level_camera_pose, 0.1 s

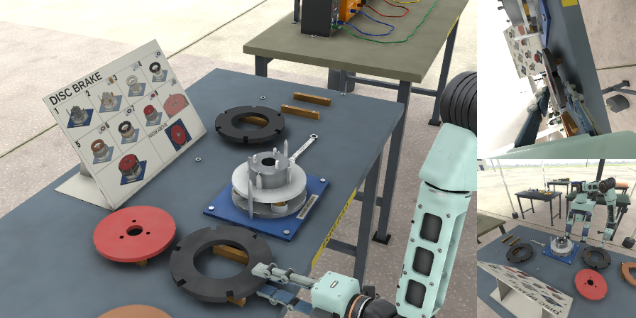R 34 717 703, -76 22 62, 18 97 -13, 36. Base. Camera 758, -1 53 84, 100 3 0
R509679426424522562518597487036 B500500500

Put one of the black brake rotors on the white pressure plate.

R506680428424522561518597487036
